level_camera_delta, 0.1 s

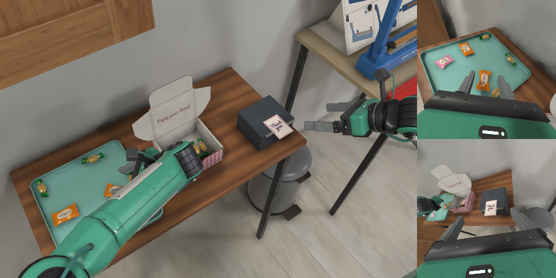R 276 671 554, -72 53 45, 65 28 71, 110. L -220 787 438, -80 60 10, 13 1 99, 53. Base. Camera 1651, 0 81 59, 100 0 0

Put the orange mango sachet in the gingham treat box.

R500500500 L490524500500500500500 B500500500
